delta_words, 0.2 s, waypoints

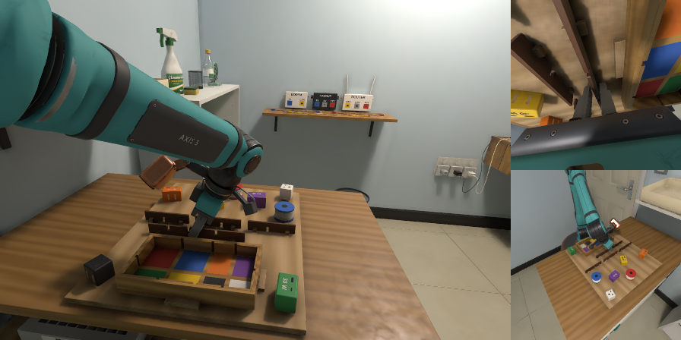R -130 371 530, -44 90 6, -13 0 -99, 16. Camera 402, 1 37 93, 100 -3 0

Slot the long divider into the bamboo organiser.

R right 0 close 16
